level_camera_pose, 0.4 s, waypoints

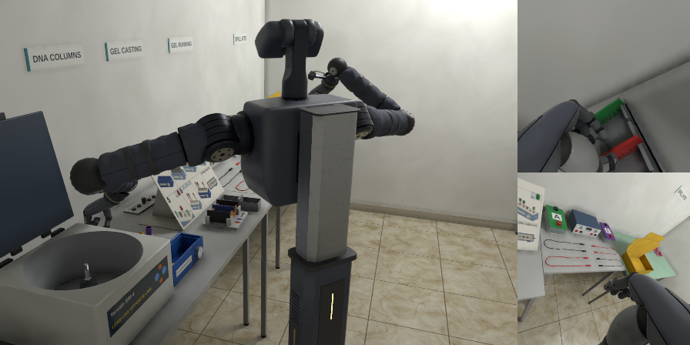R 232 358 1738, 0 100 0, -46 0 89, 96, tips 15 -12 123, 21 106 124, 4 106 125, -13 107 122, -28 104 102. L -546 675 1328, -8 100 1, 100 8 -3, 12, tips 15 -28 124, 15 -66 126, 6 -44 74, -10 -40 66, -21 -39 60. Base. Camera 750, 0 33 94, 100 0 0
R558589684500600500454500589096t500500500i500500500m500500500r500500500l500500500 L364669582492600501600508497012t500500500i500500500m500500500r500500500l500500500 B500500500

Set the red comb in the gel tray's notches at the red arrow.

L364673582492600500600508497001t500494500i501510500
